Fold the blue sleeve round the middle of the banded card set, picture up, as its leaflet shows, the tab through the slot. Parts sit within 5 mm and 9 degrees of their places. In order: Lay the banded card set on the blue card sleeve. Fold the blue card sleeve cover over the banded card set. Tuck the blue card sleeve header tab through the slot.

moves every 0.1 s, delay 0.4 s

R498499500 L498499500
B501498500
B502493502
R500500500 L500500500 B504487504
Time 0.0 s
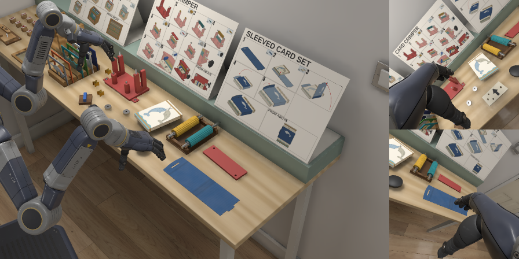C542 R457762507500600500587500550096t515488623i521606624m504606625r487607622l472604602e393766460 L415740600499600500413500450096t515512623i521394624m504394625r487393622l472396602e361756573

B506481505
B509474506
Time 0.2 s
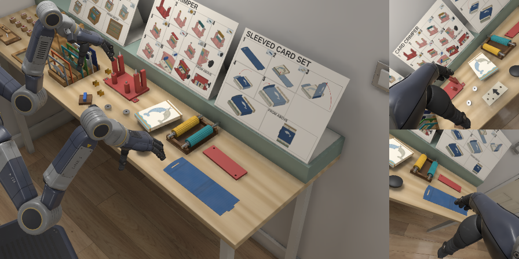C542 R457762507500600500587500550096t515488623i521606624m504606625r487607622l472604602e393766460 L415740600499600500413499450096t515512623i521394624m504394625r487393622l472396602e361756573

B511468508
B513463510
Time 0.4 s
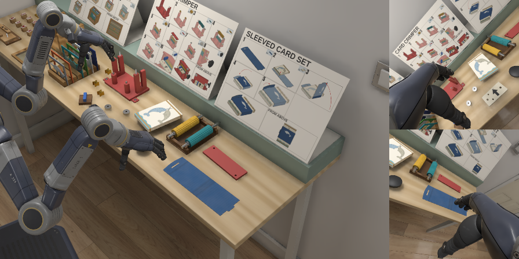C542 R458762507500600500586500550096t515488623i521606624m504606625r487607622l472604602e394766460 L415740600499600500413500450096t515512623i521394624m504394625r487393622l472396602e362756572

B514458511
B516454512
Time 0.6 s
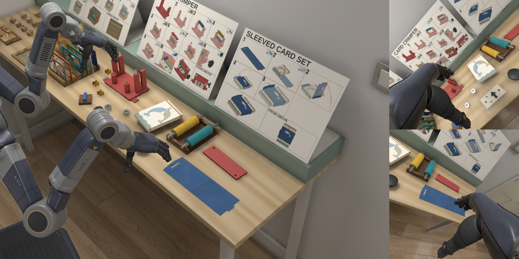C542 R463762504500600500586500551096t515488623i521606624m504606625r487607622l472604602e397766457 L419740597499600500414500449096t515512623i521394624m504394625r487393622l472396602e365756570

B517450513
B518446514
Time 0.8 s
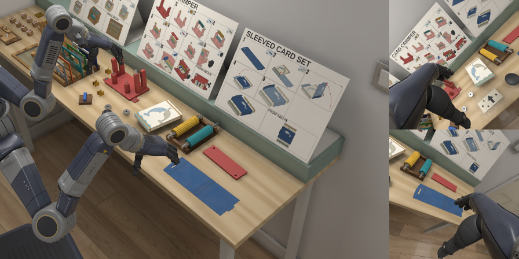C542 R469762501500600500585500552096t515488623i521606624m504606625r487607622l472604602e404766454 L425740593499600500415499448096t515512623i521394624m504394625r487393622l472396602e370756565

B519443515
B520441515
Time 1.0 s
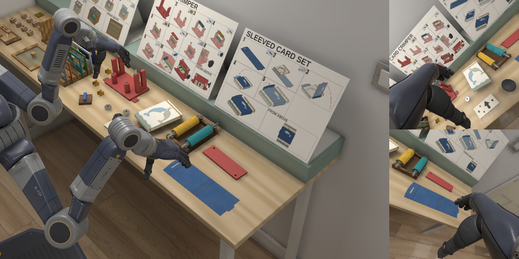C542 R478762497500600500584500554096t515488623i521606624m504606625r487607622l472604602e413766449 L431740588499600500416499446096t515512623i521394624m504394625r487393622l472396602e377756560

B521439515
B521439516
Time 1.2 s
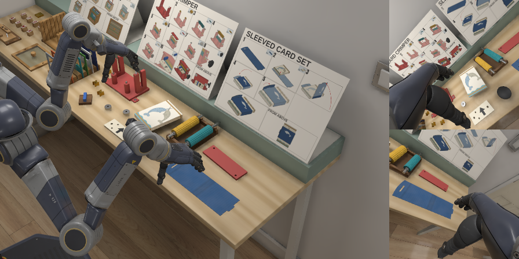C542 R485762494500600500583500555096t515488623i521606624m504606625r487607622l472604602e423766443 L437740584499600500416500445096t515512623i521394624m504394625r487393622l472396602e385756554

B521439516
B521439516
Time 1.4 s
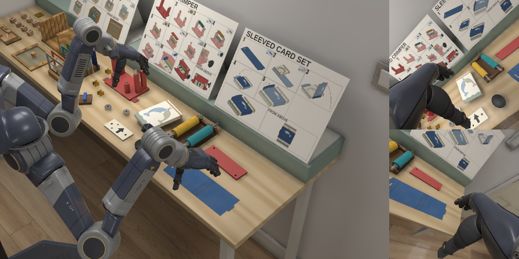C542 R499762488500600500582500558096t515488623i521606624m504606625r487607622l472604602e436766437 L449740577499600500418500443096t515512623i521394624m504394625r487393622l472396602e395756547

B521440516
B520442515
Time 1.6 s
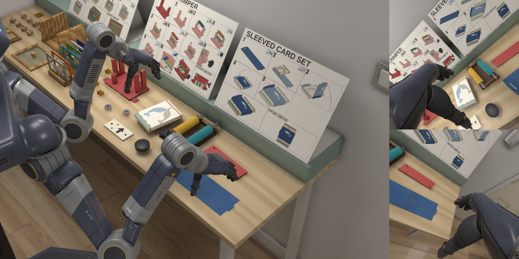C542 R512762483500600500580500559096t515488623i521606624m504606625r487607622l472604602e449766431 L459740571499600500419500441096t515512623i521394624m504394625r487393622l472396602e406756539

B519445514
B517448513
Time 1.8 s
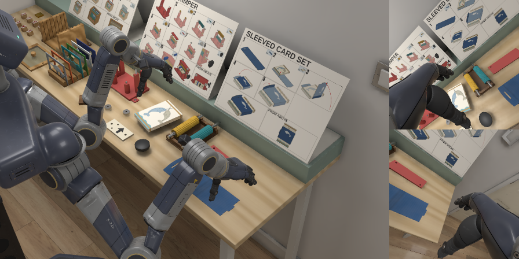C542 R521762479500600500579500561096t515488623i521606624m504606625r487607622l472604602e463766425 L467740566499600500421499439096t515512623i521394624m504394625r487393622l472396602e417756532

B516452513
B515456512
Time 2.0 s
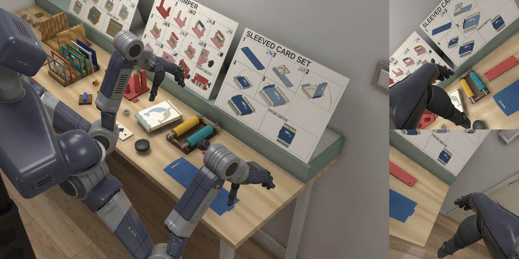C542 R533762475500600500578500563096t515488623i521606624m504606625r487607622l472604602e476766419 L476740561499600500422499437096t515512623i521394624m504394625r487393622l472396602e427756526

B514461510
B512466508
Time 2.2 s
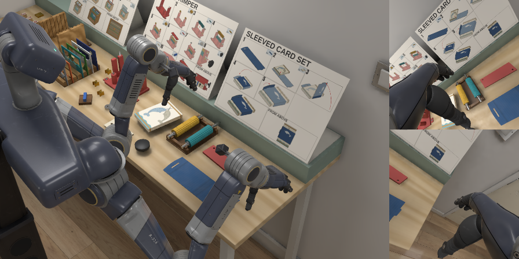C542 R547762471500600500576500565096t515488623i521606624m504606625r487607622l472604602e489766414 L488740555499600500424499435096t515512623i521394624m504394625r487393622l472396602e438756519

B509472507
B507478506
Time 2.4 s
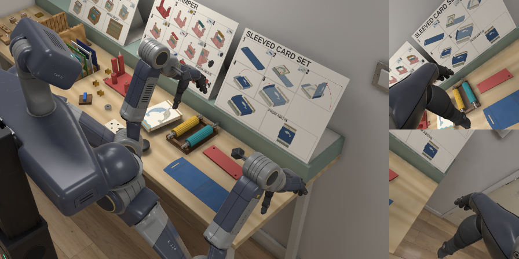C542 R557762468500600500575500567096t515488623i521606624m504606625r487607622l472604602e500766410 L496740551499600500425499434096t515512623i521394624m504394625r487393622l472396602e447756514

B505484504
B503491502
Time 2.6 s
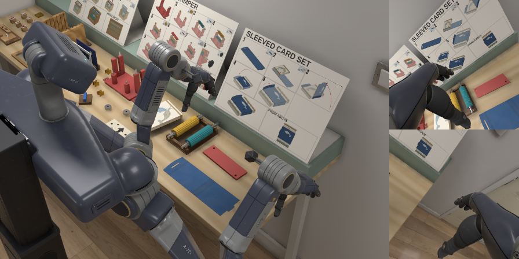C542 R565762466500600500574500568096t515488623i521606624m504606625r487607622l472604602e509766407 L503740548499600500426499433096t515512623i521394624m504394625r487393622l472396602e454756510

hold
hold
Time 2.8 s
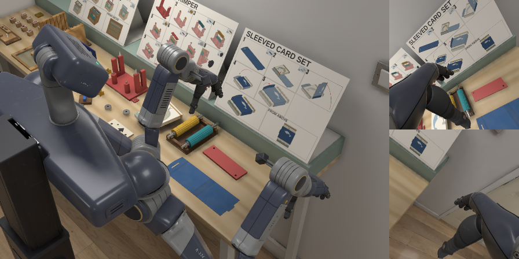C542 R569763465499600500573500568096t515488623i521606624m504606625r487607622l472604602e516766405 L507740546499600500427499432096t515512623i521394624m504394625r488393622l472396602e460756508

hold
hold
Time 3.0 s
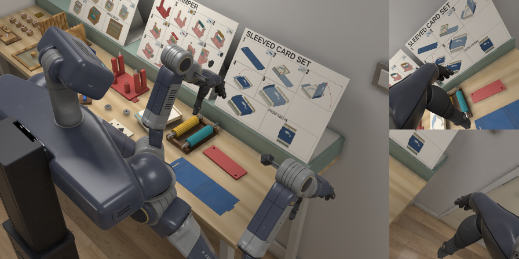C542 R573762464500600500573500569096t515488623i521606624m504606625r487607622l472604602e520766404 L510740545499600500427499431096t515512623i521394624m504394625r487393622l472396602e463756506

hold
hold
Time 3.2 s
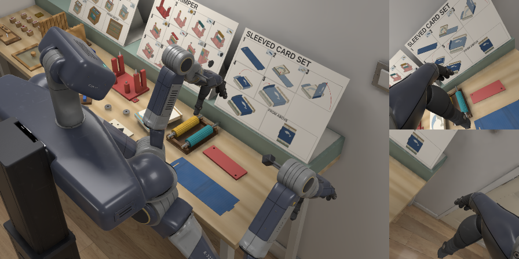C542 R573762464500600500573500569096t515488623i521606624m504606625r487607622l472604602e521766404 L510740545499600500427499431096t515512623i521394624m504394625r487393622l472396602e464756506

Lt500504499i500495498m500498499
Lt497512494i500491495m500491495r500495497l500498499
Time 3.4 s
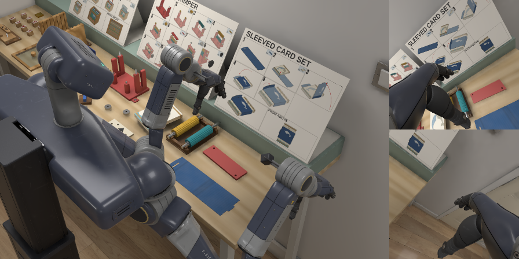C542 R572762464500600500573500569096t515488623i521606624m504606625r487607622l472604602e521766404 L509740545499600500427499431096t515512623i521394624m504394625r487393622l472396602e464756506

Lt501519489i500480487m500483489r500490494l499491494
Lt501518487i500480485m500482487r500481487l499487490
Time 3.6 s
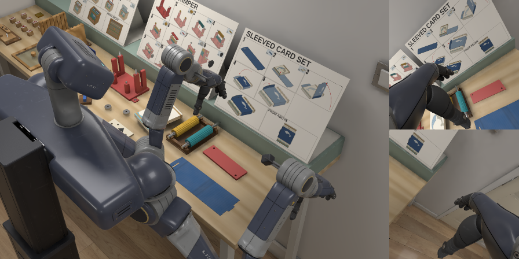C542 R573762464500600500573500569096t515488623i521606624m504606625r487607622l472604602e521766404 L510740545499600500427499431096t515512623i521394624m504394625r487393622l472396602e464756506

Lt503513489i500485488r500481486l498482484
Lt499507493i500493492m500491492r500487490
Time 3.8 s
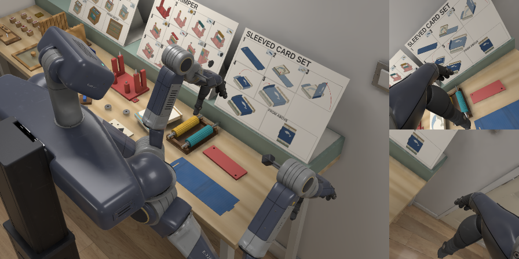C542 R573762464500600500573500569096t515488623i521606624m504606625r487607622l472604602e521766404 L510740545499600500427499431096t515514622i521392623m504393625r487393622l472396602e464756506

Lt497503497i500498497m500495496r500494494
Lt498501499r500498498l499496495
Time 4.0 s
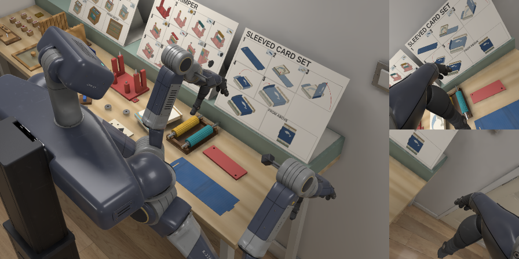C542 R573762464500600500573500569096t515488623i521606624m504606625r487607622l472604602e521766404 L510740545499600500427499431096t514523618i521385620m504385620r487389619l472393601e464756506

R497499501500499500500t500505501i500496501m500495500r500495500l500497502 L497500502500501500500t500496503i500506505m500505505r500506505l502506506
R493502503502496500500t500512501i500488501m500488500r500488500l500491505 L494503506500505500500t501488509i500512510m500512510r500511510l502511511e499501497
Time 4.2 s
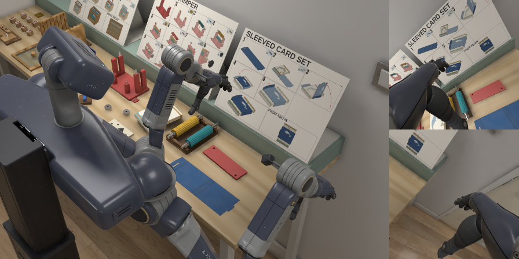C542 R573762464500600500573500569096t515488623i521606624m504606625r487607622l472604602e521766404 L510740545499600500427499431096t516533610i521372610m504375612r487376610l471383592e464756506

R489506505505492500500t500511501i500487501m500488500r500488500 L490507511500509500500t501488509m500512510r500512509l502511511e498503494
R485509506507488500500t500513500i500488500m500488500r500488500l501491504 L485510515500513500500t501490507i500511508m500512508r500511508l500506505e499501494
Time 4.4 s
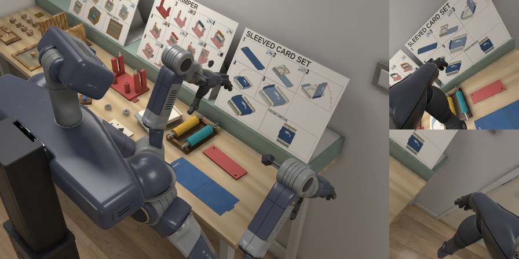C542 R573762464500600500573500569096t515488623i521606624m504606625r487607622l472604602e521766404 L510740545499600500427499431096t515536607i521371607m504371609r487370605l470377586e464756506

R482511508508485499500t500512500i500489500m500488500r500488500l501491503 L482512519500517500500t501494504i500505504m500506504r500506504e500499495
R480512508509485499500t500512500i500489500m500488500r500488500l501490502 L482513521500518500500t500496502i500505503m500504502r500504503e502496497
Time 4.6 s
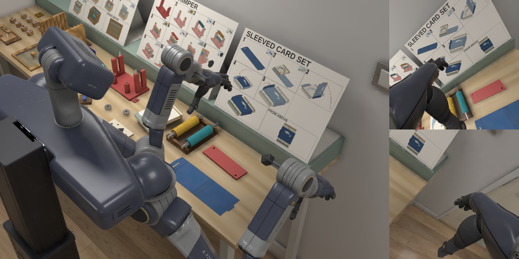C542 R572762464500600500571500570096t515491624i521603625m504604625r488604622l472603603e521766404 L509740546499600500426499433096t514534608i521373610m504373611r487373608l471380589e464756506

R480512509509484500500t500513500i500489500m500488500r500488500l500488501 L482513522500518500500t500497502i500501500m500501500e504493500
R480513509509484500500t500511500i500489500m500488500r500488500l500488500 L482513522500518500500t500498501i500507503m500504501e506490502
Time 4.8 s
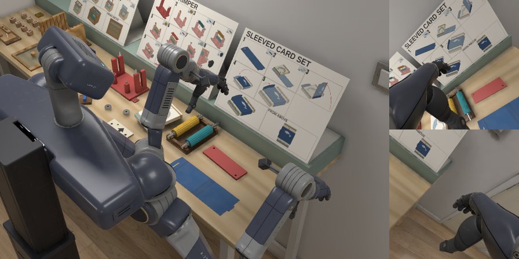C542 R570764466499600505566497575080t515499624i521593626m504595625r488595622l472596607e518768404 L507742548499600500421499439096t515525615i521381616m504381618r487381614l472388597e463757505

R481513509509484500500t500510500i500488500m500488500r500488500l500489500 L482514521500518500500t500505497i500500501m500500501e507487505
R481513508508484500500t500509500i500487500m500488500r500488500l500488500 L482514520500518500500t500499500i500499500m500499500e508485508
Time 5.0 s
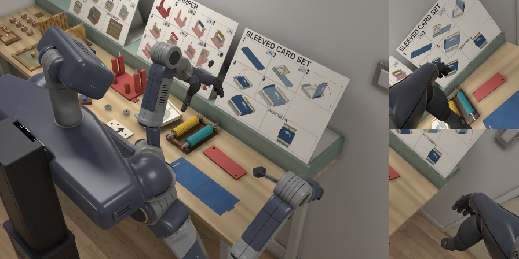C542 R566767468499599511557491582065t515507624i521586626m504587625r488587622l473590609e514772404 L503745553499600500413499451096t515522618i521385619m504386621r487385617l472389598e463757503

R481513508508484500500t500509500i500494500m500495500r500495500l500493500 L481513521501518500500t500487504i500505502m500503501e508484512
R481513509509484500500t500505500i500495500m500495500r500495500l500495500 L481513521501518500500t500497502i500500499m500500499e508481516
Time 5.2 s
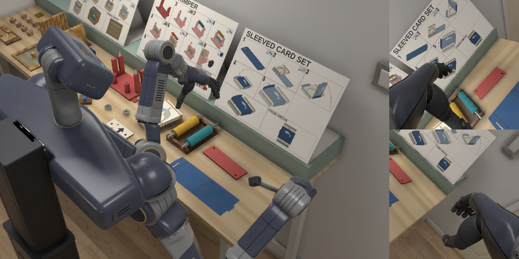C542 R561770470497598518546485588050t515514624i521579626m504580625r488580622l473582609e510777405 L500749558499600500407499463096t515520619i521387620m504387621r487386618l472389598e464755503

R481512509509484500500t500504500m500496500r500497500l500497500 L482514522500518500500t500498501i500503501m500502501e510472515
R481513509509484500500t500501500m500499500 L482514522500518500500t500506498i500496499m500498500e511464515
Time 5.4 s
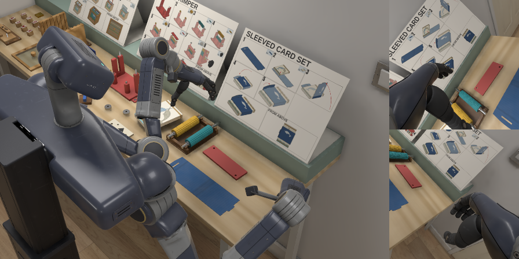C542 R557773472495597524535479591037t515520624i521572626m504572625r488572622l473575609e505780407 L496752563499600500403499477096t515522618i521388621m504387622r488386618l472389598e466752504

R481513509508484500500t501508498i500495499m500498499 L482513521500519500500i500497499m500498500e509464519
R481513509508485500500t500501500i500499500m500499500 L482513520501519500500e505468523
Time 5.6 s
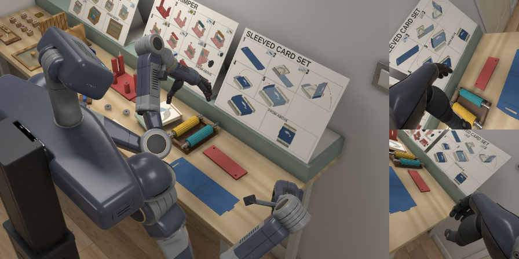C542 R553776475492595530523473593027t515525625i521567626m504568625r488568622l473570609e502783409 L492755567500600500400500491096t515514621i521390622m504389622r487386618l472389598e468749507

R481513509509484500500t500501500 L482513521501518500500e501472528
R480513510509484500500i500502500 L482513521500518500500e498475532
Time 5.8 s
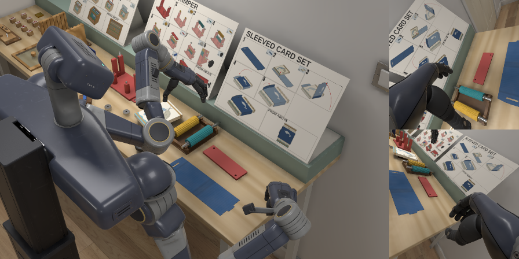C542 R550778476489593534514468594024t515527625i521566626m504566626r488566622l473568609e499785411 L490757571500600500400500501096t515516621i521390621m504388622r488386618l472389598e470743510

R481513510508484500500 L481513521500519500500e496478531
R482513509508484500500 L482513521501519500500e493482533
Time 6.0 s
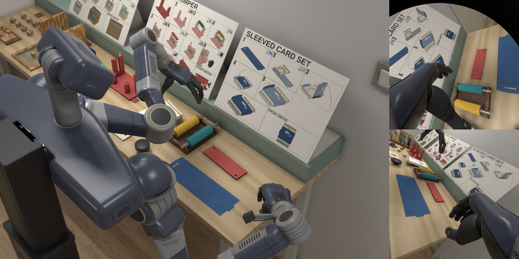C542 R546781479485591538503462592021t515528624i521564626m504566625r488565622l473567609e497787412 L486761576500600499401500516096t515518620i521388621m504387622r487386618l472389598e472734515

R481513509508484500500 L482513521501518500500e491488532
R481513510509484500500 L482513521500518500500e489492532
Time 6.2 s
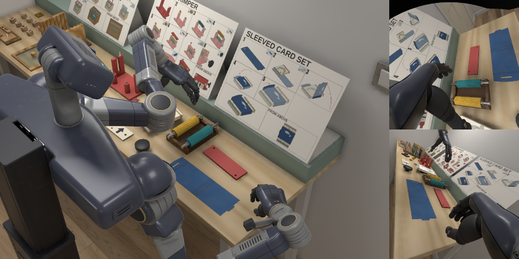C542 R541785482479588543489454588019t515530624i521564626m504564625r488565622l473567609e495788414 L481764582500600500406500533096t515519619i521387620m504386622r487386618l472389598e472728521

R481513510509484500500 L482513521500518500500e487494532
R482513509508485500500 L482514521500518500500e485495531
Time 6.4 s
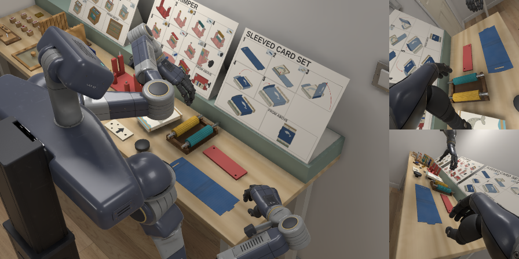C542 R537788484473585546478448583020t515529624i521564625m504564625r488565622l473567609e494789415 L478768587500600500411500546096t515519619i521387620m504386622r487386618l472389598e471723528

R483512508507486500500 L482516520500517500500e484499530
R486509507506488500500 L484520518500516500500e484502526
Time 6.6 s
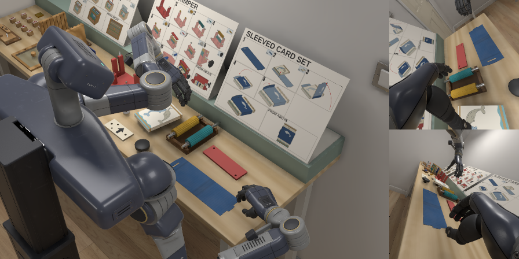C542 R534790486469582547470444578020t515529624i521564625m504564625r488565622l473567609e494789417 L475770590500600500417500556096t515519619i521387620m504386622r487386618l472389598e470720535

R490506505505492500500 L487525514500513500500e485501522
R495503502502496500500 L492527508501507500500e490504515
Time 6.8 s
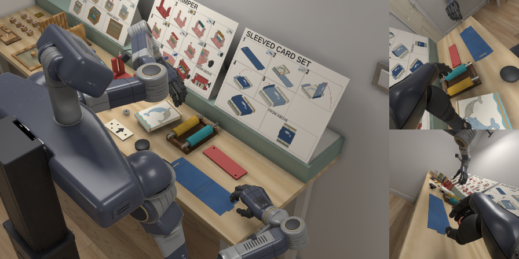C542 R528794489462578549459438567020t515529624i521564625m504564625r488565622l473567609e494788418 L470774596500600500428500569096t515519619i521387620m504386622r487386618l472389598e467719543

R498500500 L497523502501502500500e496507507
L499513499
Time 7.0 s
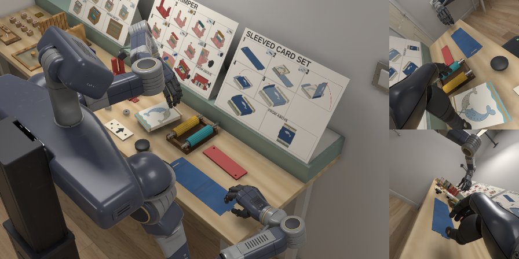C542 R525796491457576549453435559020t515529624i521564625m504564625r488565622l473567609e496789419 L467778601500600500438500578096t515519619i521387620m504386622r487386618l472389598e463718550

hold
hold
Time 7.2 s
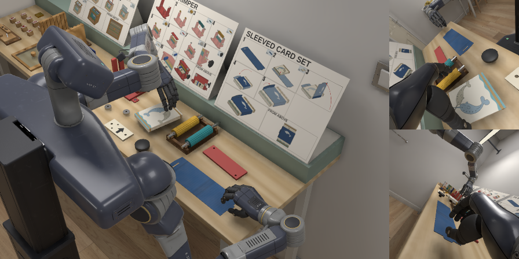C542 R523798492454574549450433554020t515529624i521564625m504564625r488565622l473567609e496789420 L465784604500600500445500584096t515519619i521387620m504386622r487386618l472389598e460719555

hold
hold
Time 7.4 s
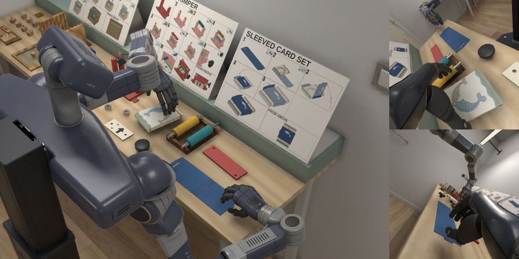C542 R523798492454574549449433554020t515529624i521564625m504564625r488565622l473567609e497789420 L464789604500600500446500584096t515519619i521387620m504386622r487386618l472389598e459720556

hold
L499498499
R498499500
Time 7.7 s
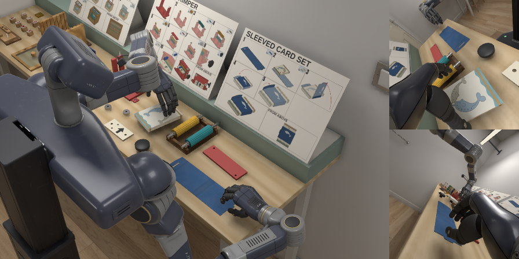C542 R523798492454574549449433554020t515529624i521564625m504564625r488565622l473567609e497789420 L464789604500600500445500584096t515519619i521387620m504386622r487386618l472389598e459721556

hold
hold
L499501499
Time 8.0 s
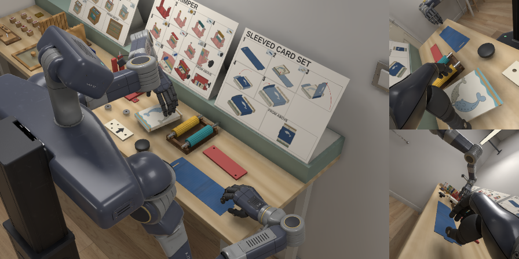C542 R523798492454574549449433554020t515529624i521564625m504564625r488565622l473567609e497789420 L464789604500600500445500584096t515519619i521387620m504386622r487386618l472389598e459720556

L499509499
L499518499
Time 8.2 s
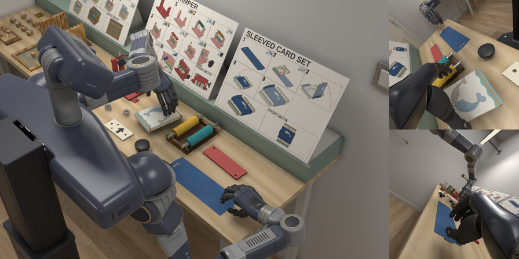C542 R523798492454574549449433554020t515529624i521564625m504564625r488565622l473567609e497789420 L464789604500600500445500584096t515519619i521387620m504386622r487386618l472389598e459720556

L498521499
L498519500500500499500
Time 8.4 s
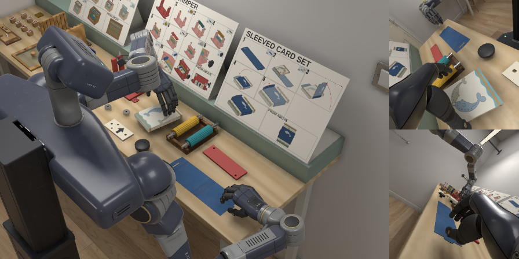C542 R523798492454574549449433554020t515529624i521564625m504564625r488565622l473567609e497789420 L464789604500600500445500584096t515519619i521387620m504386622r487386618l472389598e459720556

L499516499
L499513499
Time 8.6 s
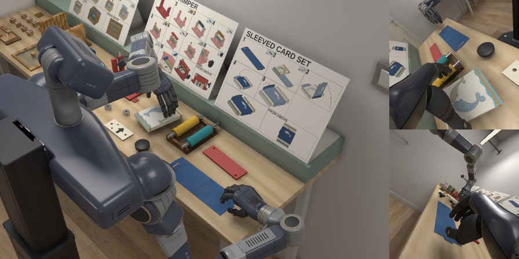C542 R523798492454574549449433554020t515529624i521564625m504564625r488565622l473567609e497789420 L464790604500600500445500584096t515519619i521387620m504386622r487386618l472389598e459721556

L499508499
hold
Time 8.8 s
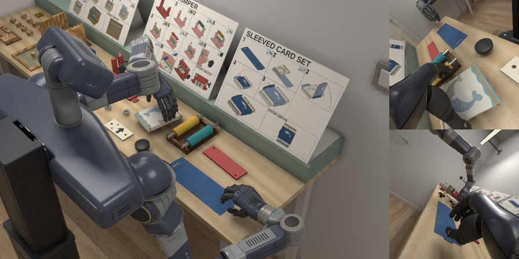C542 R523798492454574549449433554020t515529624i521564625m504564625r488565622l473567609e497789420 L464796604500600500445500584096t515519619i521387620m504386622r487386618l472389598e459724557

hold
hold
